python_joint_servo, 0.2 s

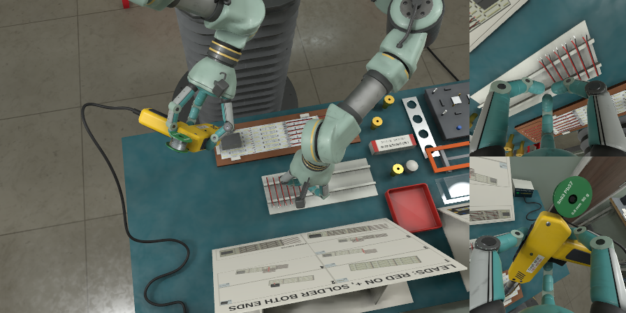R joints 126 10 -127 125 -144 115 20, 507 -163 248, 63 -53 -57, -65 -76 0, 63, tips 0 -42 146, 33 18 146, -34 20 146. L joints 91 15 -109 72 -108 86 -61, 581 76 38, 0 -1 -100, -3 -100 1, 13, tips 0 15 133, 13 -7 133, -12 -8 132. Torso joints 336. Base. Camera 859 -129 951, -38 5 -92, 18 98 -2
right.servo_j([2.203, 0.171, -2.209, 2.175, -2.512, 2.008, 0.354])
right.gripper.move(0.063)
right.move_thumb(0.000, -0.042, 0.146)
right.move_index(0.033, 0.018, 0.146)
right.move_middle(-0.034, 0.020, 0.146)
left.servo_j([1.588, 0.256, -1.901, 1.250, -1.881, 1.496, -1.068])
left.gripper.move(0.013)
left.move_thumb(0.000, 0.015, 0.133)
left.move_index(0.013, -0.007, 0.133)
left.move_middle(-0.012, -0.008, 0.132)
torso.move(0.336)
base.move(0.000, 0.000, 0.000)

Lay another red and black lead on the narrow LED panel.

right.servo_j([2.205, 0.169, -2.207, 2.174, -2.508, 2.011, 0.351])
right.gripper.move(0.049)
right.move_thumb(0.001, -0.012, 0.137)
right.move_index(0.005, -0.010, 0.129)
right.move_middle(-0.018, 0.009, 0.140)
left.servo_j([1.576, 0.230, -1.904, 1.210, -1.883, 1.497, -1.049])
left.move_index(0.013, -0.007, 0.132)
